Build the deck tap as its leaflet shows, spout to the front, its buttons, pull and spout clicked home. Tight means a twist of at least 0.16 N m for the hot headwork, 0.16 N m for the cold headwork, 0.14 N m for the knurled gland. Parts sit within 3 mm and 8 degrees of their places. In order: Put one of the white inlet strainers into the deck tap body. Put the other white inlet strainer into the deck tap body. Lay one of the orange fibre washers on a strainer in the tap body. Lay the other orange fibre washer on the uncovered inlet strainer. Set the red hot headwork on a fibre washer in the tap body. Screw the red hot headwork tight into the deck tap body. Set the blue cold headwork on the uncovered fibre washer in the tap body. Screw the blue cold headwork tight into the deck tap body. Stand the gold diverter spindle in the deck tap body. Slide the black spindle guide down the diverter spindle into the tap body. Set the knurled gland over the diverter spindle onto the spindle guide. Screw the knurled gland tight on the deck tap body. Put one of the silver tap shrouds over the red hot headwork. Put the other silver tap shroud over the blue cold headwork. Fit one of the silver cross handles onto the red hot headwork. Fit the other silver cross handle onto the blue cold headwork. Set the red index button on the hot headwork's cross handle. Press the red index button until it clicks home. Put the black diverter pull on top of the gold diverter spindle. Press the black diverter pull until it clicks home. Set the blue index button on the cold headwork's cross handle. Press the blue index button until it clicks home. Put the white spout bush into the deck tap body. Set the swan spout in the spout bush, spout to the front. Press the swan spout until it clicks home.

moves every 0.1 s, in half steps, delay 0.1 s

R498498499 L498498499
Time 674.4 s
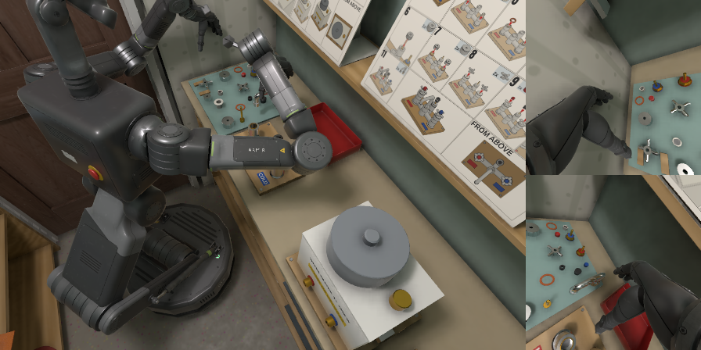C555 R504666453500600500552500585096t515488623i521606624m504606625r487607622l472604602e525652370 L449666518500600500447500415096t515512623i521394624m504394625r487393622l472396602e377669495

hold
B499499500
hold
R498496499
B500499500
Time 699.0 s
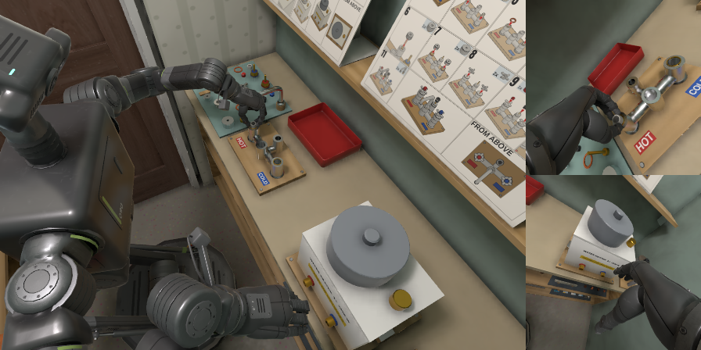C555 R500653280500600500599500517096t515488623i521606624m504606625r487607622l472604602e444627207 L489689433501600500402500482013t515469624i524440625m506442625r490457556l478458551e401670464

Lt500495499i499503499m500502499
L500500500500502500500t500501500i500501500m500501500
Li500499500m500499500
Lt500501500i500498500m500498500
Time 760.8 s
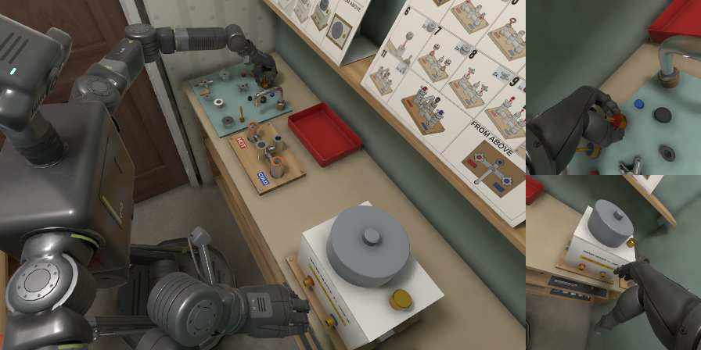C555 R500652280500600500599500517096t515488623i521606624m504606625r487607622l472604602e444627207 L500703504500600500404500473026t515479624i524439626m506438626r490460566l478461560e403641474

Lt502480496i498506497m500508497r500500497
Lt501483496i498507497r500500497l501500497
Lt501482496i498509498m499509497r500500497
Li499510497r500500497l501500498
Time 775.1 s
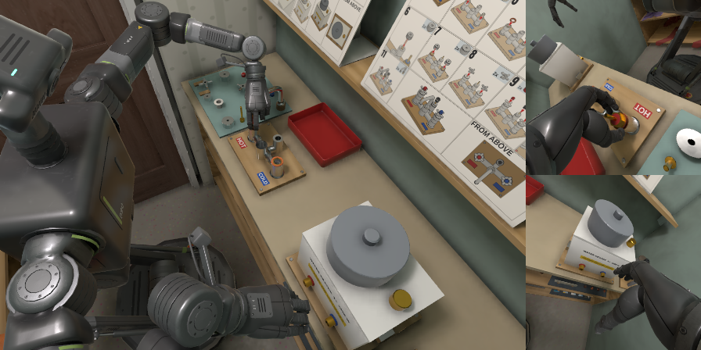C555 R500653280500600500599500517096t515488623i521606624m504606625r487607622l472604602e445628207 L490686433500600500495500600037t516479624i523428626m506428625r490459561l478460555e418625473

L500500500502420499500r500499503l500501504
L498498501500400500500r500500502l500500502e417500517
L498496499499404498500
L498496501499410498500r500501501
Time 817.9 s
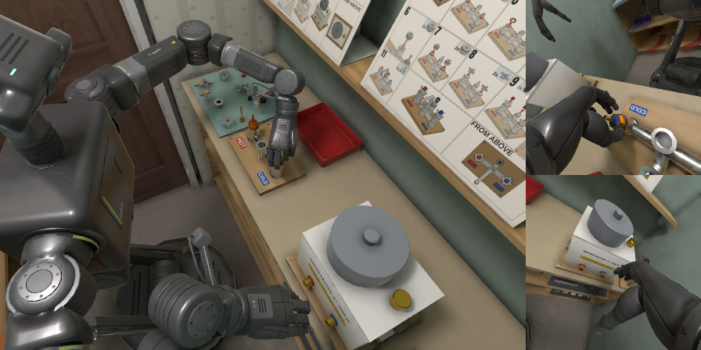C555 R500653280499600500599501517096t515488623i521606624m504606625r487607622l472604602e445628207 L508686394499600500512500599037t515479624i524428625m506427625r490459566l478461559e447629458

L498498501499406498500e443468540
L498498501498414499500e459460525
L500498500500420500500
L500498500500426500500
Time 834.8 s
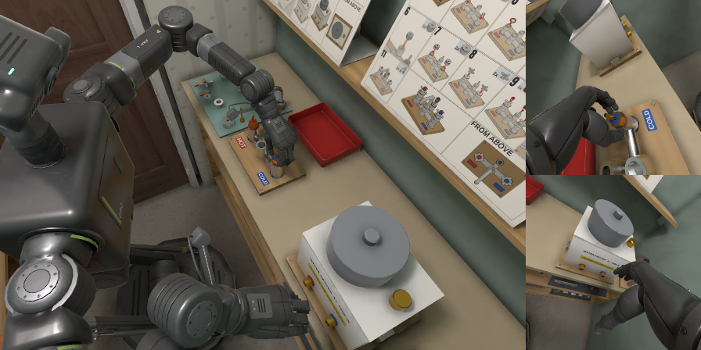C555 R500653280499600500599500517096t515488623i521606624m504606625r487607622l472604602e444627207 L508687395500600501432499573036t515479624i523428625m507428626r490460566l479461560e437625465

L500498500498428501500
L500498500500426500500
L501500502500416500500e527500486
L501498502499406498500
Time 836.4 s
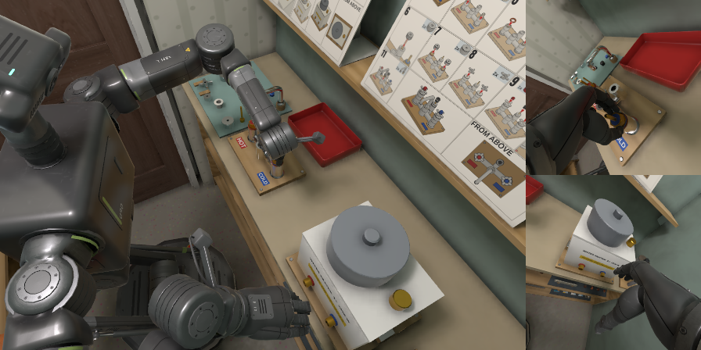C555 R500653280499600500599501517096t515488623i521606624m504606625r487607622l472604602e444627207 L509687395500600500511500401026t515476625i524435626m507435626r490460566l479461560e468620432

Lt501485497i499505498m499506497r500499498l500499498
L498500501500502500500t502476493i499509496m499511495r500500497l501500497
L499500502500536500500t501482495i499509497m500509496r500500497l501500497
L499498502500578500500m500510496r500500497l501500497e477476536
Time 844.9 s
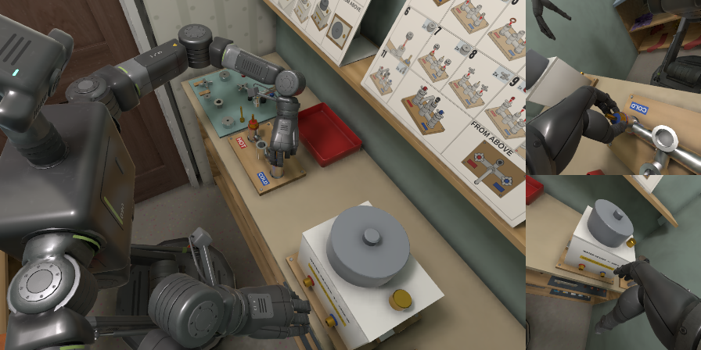C555 R500653280499600500599501517096t515488623i521606624m504606625r487607622l472604602e444628207 L509687395500600500518500598018t526470624i523435625m504439624r490457556l478458551e450633456

Lt500501500i500499500m500498500
Lt499501500i500498500m500498500
Lt499502500i500497500m500498500
Lt495506500i500494500m501491500r500501502l500501501
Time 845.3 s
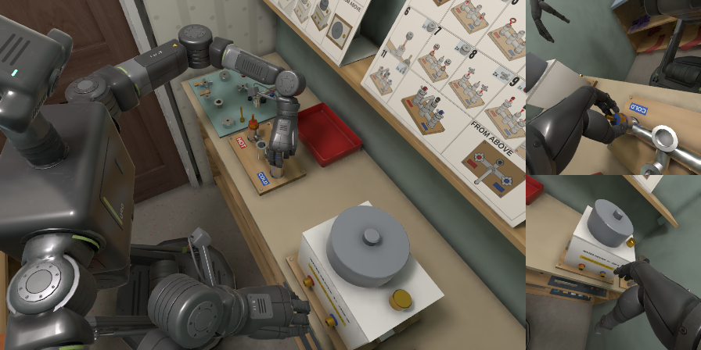C555 R500653280500600500599500517096t515488623i521606624m504606625r487607622l472604602e444628207 L508687395500600499520500598023t526473624i523434625m503437625r490457556l478458551e450633456

Lt492507500m502490500r500502506l501502505
Lt492504500m503492500r500501504l500501504
Lt494501500i501499500m502498500r500502504l500501503
Lr500501505l500500502
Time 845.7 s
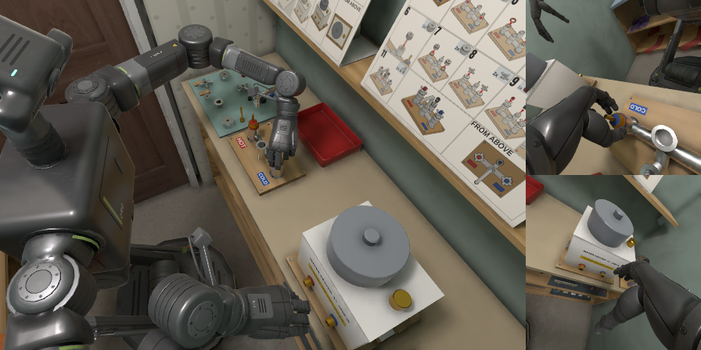C555 R500653280499600500599501517096t515488623i521606624m504606625r487607622l472604602e445628207 L508687395500600500520500598037t519479624i523428625m505427625r490459560l478460555e450633456

hold
Lt499500500r500499503l501500502
L498496501
L498484501r500500501l500500502
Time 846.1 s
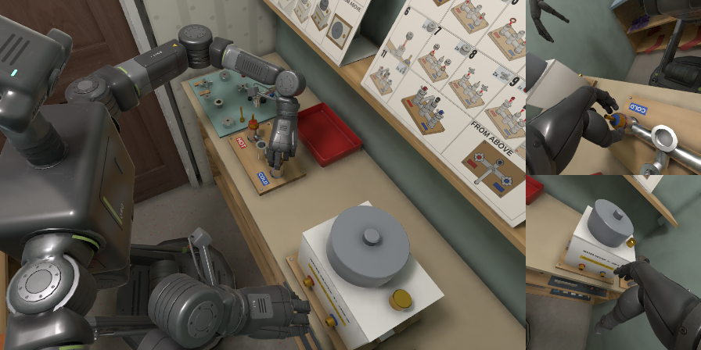C555 R500653280499600500599501517096t515488623i521606624m504606625r487607622l472604602e445628207 L508687395500600500520500598037t516479624i524428625m506427625r490460565l478460557e450633456

L498468501
L498452501
L498444501l501501501
L498452501
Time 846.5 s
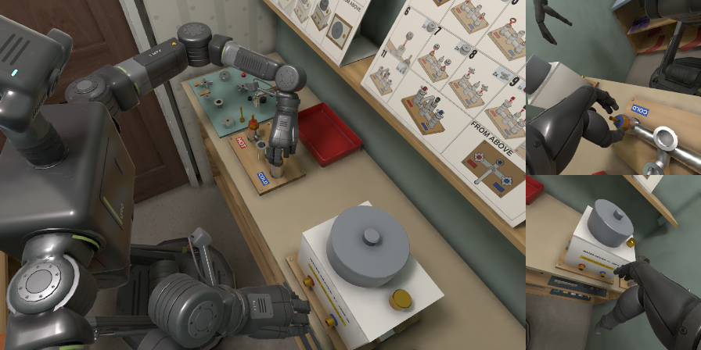C555 R500653280499600500599501517096t515488623i521606624m504606625r487607622l472604602e445628207 L508682395500600500520500598037t515479624i524428625m506427625r490460566l478460559e450631456

L498466501e500480500
L498482501
hold
hold
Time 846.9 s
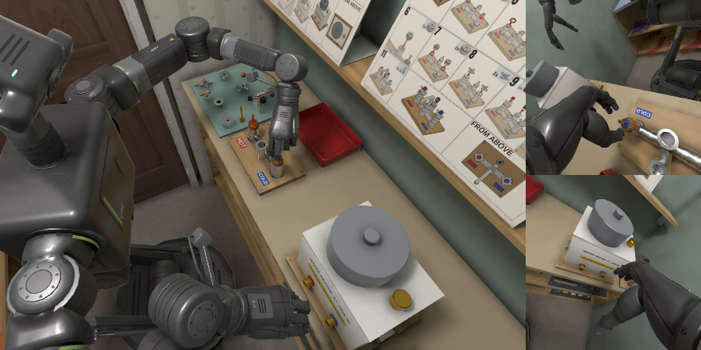C555 R500653280499600500599501517096t515488623i521606624m504606625r487607622l472604602e445628207 L508675395500600500520500598037t515479624i524428625m506427625r490460566l479461560e450627456

hold
hold
hold
L499500502
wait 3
Li500498500m500501500
Lt499507502i498491502m499509495
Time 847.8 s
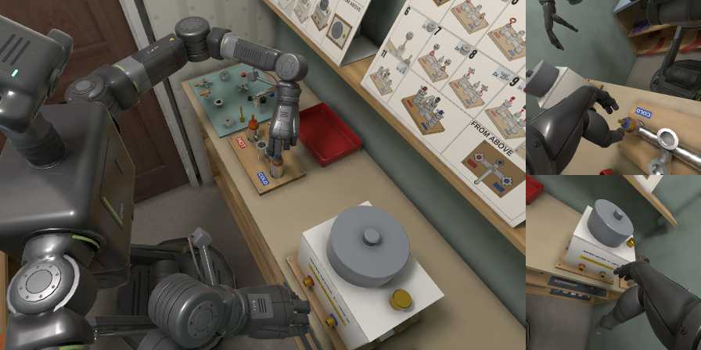C555 R500653280499600500599500517096t515488623i521606624m504606625r487607622l472604602e445628207 L508675395500600500520500598037t515479624i524428625m506427625r490460566l479461560e450627456

Lt499518502i496479502m499524479
Lt500527500i495476500m500525464
Lt500525497i494478496m500516461
Li495487496m500506474
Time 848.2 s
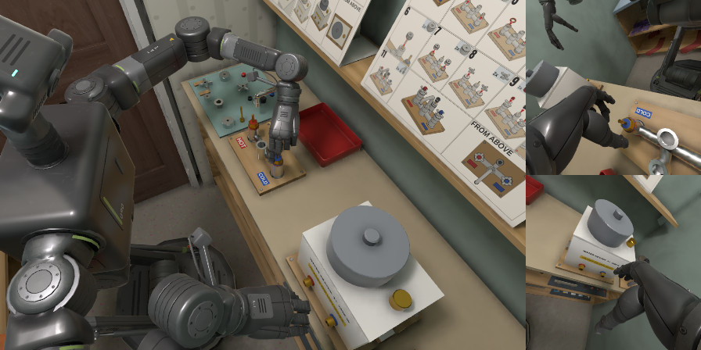C555 R500653280499600500599500517096t515488623i521606624m504606625r487607622l472604602e445628207 L508675395500600500520500598059t515502626i519403627m505454594r490460566l479461560e450627456

Lm501502490
Lm501500495
Lt501501500
L495494506t501496501i500511502
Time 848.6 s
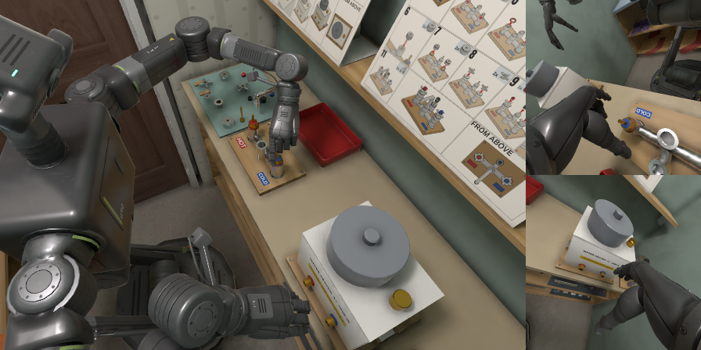C555 R500653280499600500599500517096t515488623i521606624m504606625r487607622l472604602e445628207 L508675395500600500520500598072t515512623i515394624m506456576r490460566l479461560e450627456

L490484516500498500500t500490502i499517502
L483478534500496500500t500487501i500516501
L471478557500494500500t500488501i500512500
L460482577500490500500t500494499i500511500
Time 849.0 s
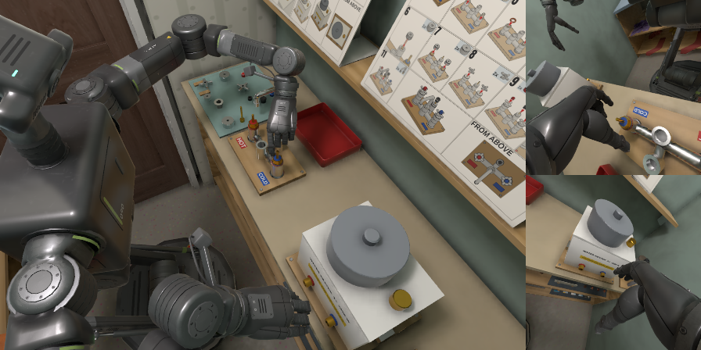C555 R500653280499600500599501517096t515488623i521606624m504606625r487607622l472604602e445628207 L506672399500600500518500598051t515500626i515412625m507456575r490460566l479461560e448626458

L456488589500488500500t500494499i500512500e427496547
L453494594500486500500t500491499i500512500e422498545
L452500592500486500500t500490500i500512500e426500537
L452504592500486500500t500489500i500511500e424502533
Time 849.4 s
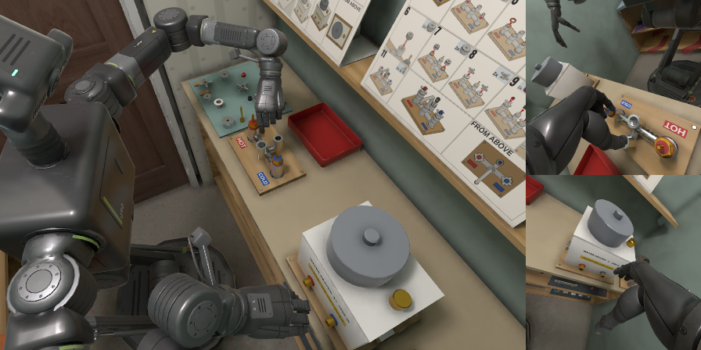C555 R500653280499600500599500517096t515488623i521606624m504606625r487607622l472604602e445628207 L497670417501600500510500600034t515491624i515427626m507456575r490460566l479461560e434626467

L454508591501486502500t500490500i500506500
L454512591501486502500t500490500i500503500
L456514590500486500500t500489500i500501500
L456520589500486500500t500498499i500505499
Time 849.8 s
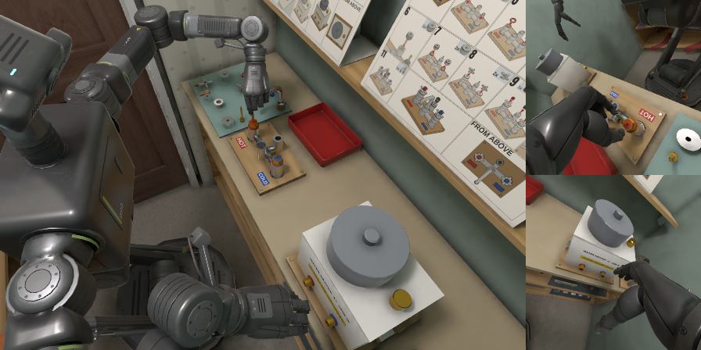C555 R500653280500600500599500517096t515488623i521606624m504606625r487607622l472604602e444628207 L487673438500600499498501600016t515476625i515435626m507456575r490460566l479461560e414628474

L458528584500490500500t501489497i502514496m500500498r500499498l500500498
L464536574502492501500t500496500i500499500m499500500r500499500l500499500
L473540554t500494499i500503499m500501499r500500499l500500499
L482538537500498500500t499504501i499492502m500500501r500500501l500500501
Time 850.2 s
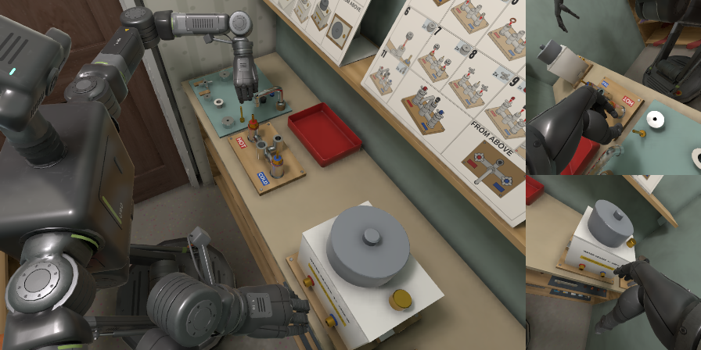C555 R500652280500600500599500517096t515488623i521606624m504606625r487607622l472604602e444628207 L480679452500600500493500600006t516470624i516441624m506456574r490459565l479461559e406629475

L491534519t499501501
L496524507i499495501r500500501
hold
hold
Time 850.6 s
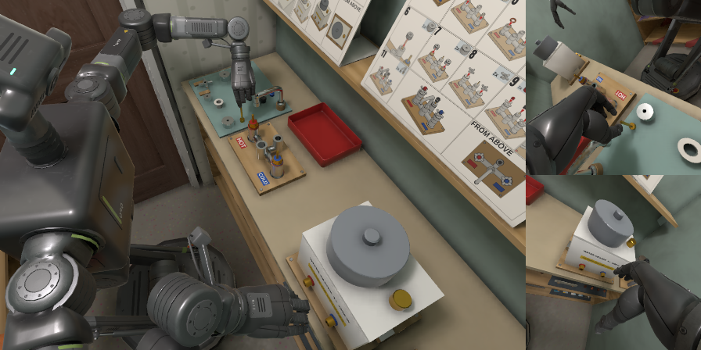C555 R500653280500600500599500517096t515488623i521606624m504606625r487607622l472604602e444628207 L478685456500600499492501600010t515471625i515436625m506456574r490460566l479461559e404630475

hold
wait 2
L503498497
hold
hold
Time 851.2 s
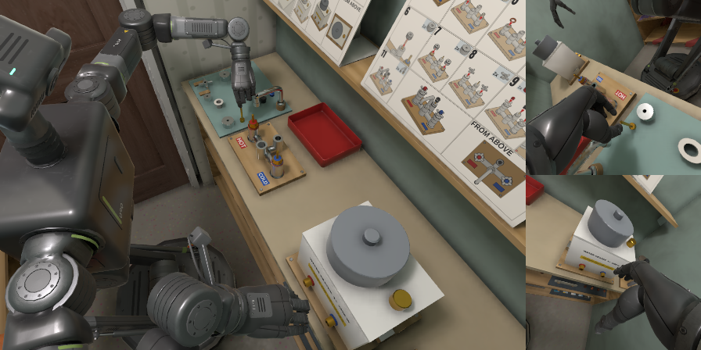C555 R500652280500600500599500517096t515488623i521606624m504606625r487607622l472604602e445628207 L478685455500600500492500600010t515471625i515436625m506456574r490460566l479461560e404630475

hold
L500514500
L500532500
L500542500
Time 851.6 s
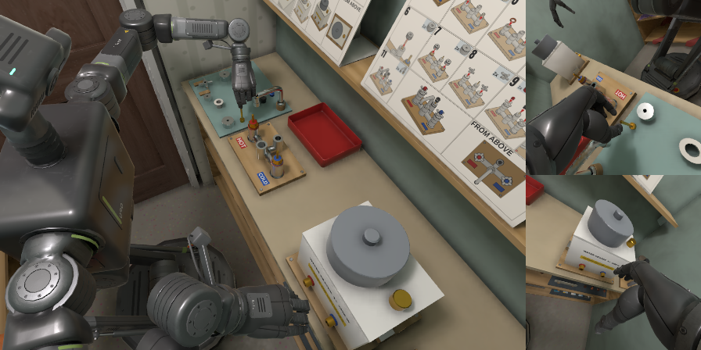C555 R500652280500600500599500517096t515488623i521606624m504606625r487607622l472604602e444628207 L478688455500600500492500600010t515471625i515436625m506456574r490460566l479461560e405631475

L502540499t500496500i500502500
L502532499t500494500i500504500e508498500
L501520498t500494500i500504500e502496499
Lt500495500i500505500
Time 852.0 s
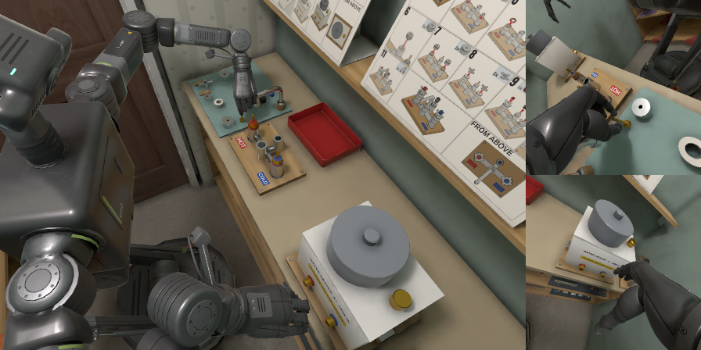C555 R500653280500600500599500517096t515488623i521606624m504606625r487607622l472604602e445628207 L478695456500600500492500600004t515466625i515439625m506456574r490460566l479461560e406632475

L499502498t500495500i500505500
Lt500495500i500505500
Li501505500
Lt501496499i501504499
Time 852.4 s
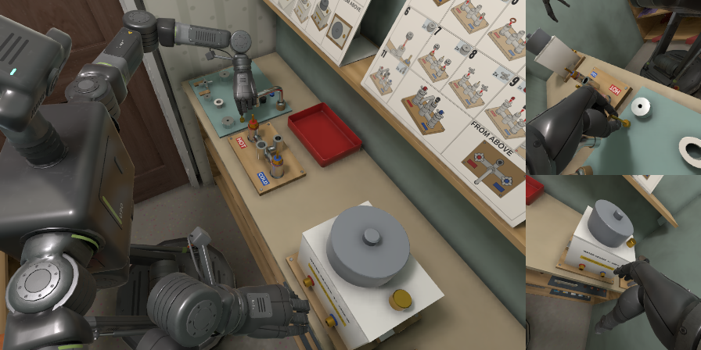C555 R500652280500600500599500517096t515488623i521606624m504606625r487607622l472604602e445628207 L478695455500600500492500600000t515462625i516443626m506456574r490460566l479461560e406632475

Lt501492497i501508497m500501497r500500497l500500498
Lt501490496i501508496l501500497
Lt501489496i502510496m500500497r500500497
Li502510497m500500497r500500497l501499497
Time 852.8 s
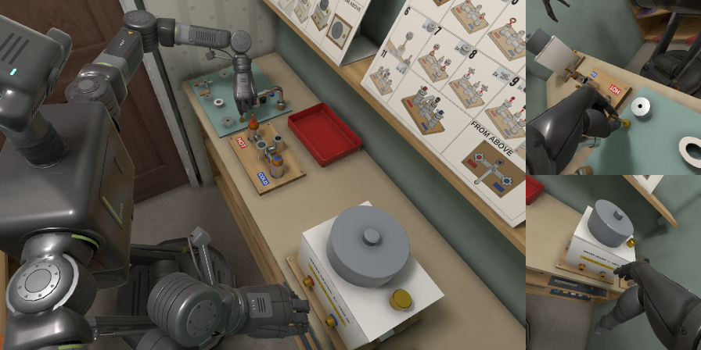C555 R500653280500600500599500517096t515488623i521606624m504606625r487607622l472604602e445628207 L478696455500600500492500600000t515461624i516444625m506457572r490460563l479461557e406632475

Lt500493498i501507498m500500497r500500497
Lt500495499i500506499m500500497r500500497l500500498
Lm500500497r500499498l500499499
Lm500500499
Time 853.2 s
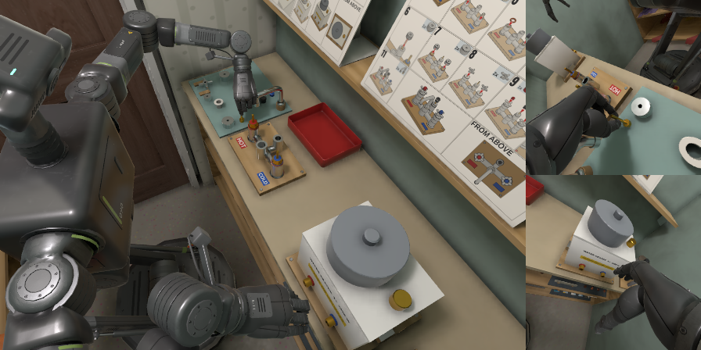C555 R500652280500600500599500517096t515488623i521606624m504606625r487607622l472604602e445628207 L478695455500600500492500600000t515461625i516444626m506456568r490460560l479460554e406632475

Li501506498r500499500
hold
hold
L500494500
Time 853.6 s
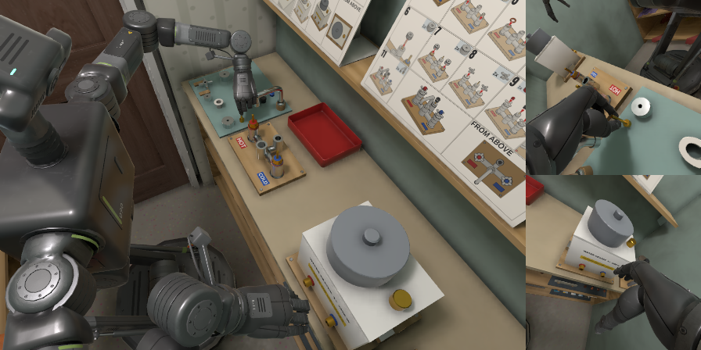C555 R500653280500600500599500517096t515488623i521606624m504606625r487607622l472604602e445628207 L478695455500600500492500600000t515462625i516444626m506456568r490459560l479459554e406632475

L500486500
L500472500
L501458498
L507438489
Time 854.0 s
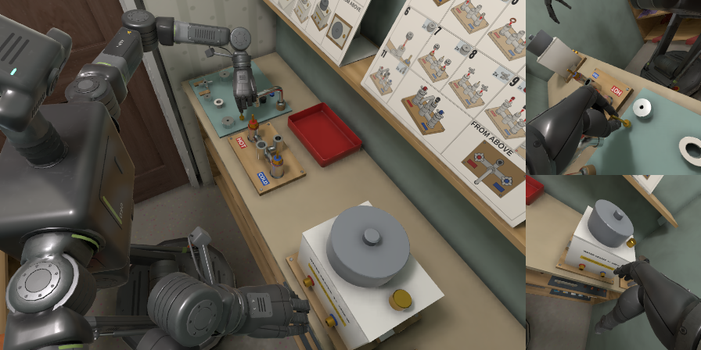C555 R500652280500600500599500517096t515488623i521606624m504606625r487607622l472604602e445628207 L478691455500600500492500600000t515462625i516444626m506456568r490459560l479459554e405631475

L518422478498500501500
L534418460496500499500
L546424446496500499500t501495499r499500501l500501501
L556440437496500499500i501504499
